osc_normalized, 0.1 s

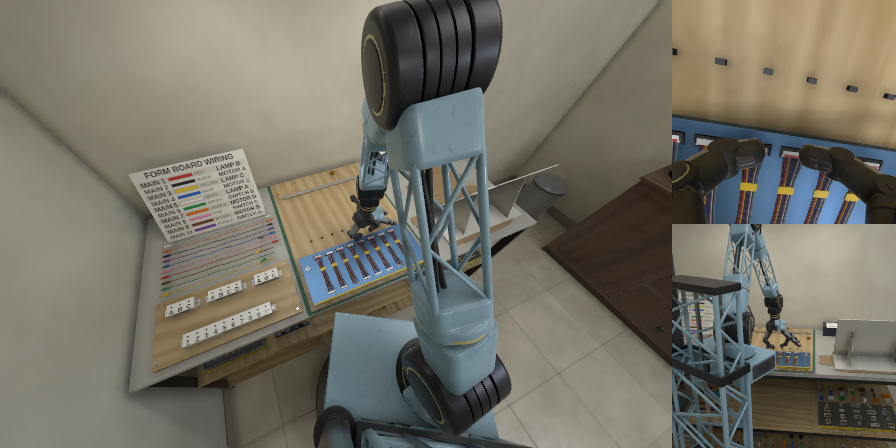R 550 150 49, 5 -6 -100, 61 -79 7, 31, tips 0 -30 162, 30 125 157, 0 24 161, -30 125 157. Base. Head 7 54. Camera 12 211 827, 59 7 -81, 12 -99 0

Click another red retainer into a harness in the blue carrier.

[0.107, 0.086, 0.006, 0.016, 0.025, 0.159, 0.63, 0.000, 0.000, 0.000, 0.000, 0.000, 0.000, 0.000, 0.000, 0.000, 0.000, 0.000, 0.000, 0.000, 0.000, 0.000, 0.000, 0.000]
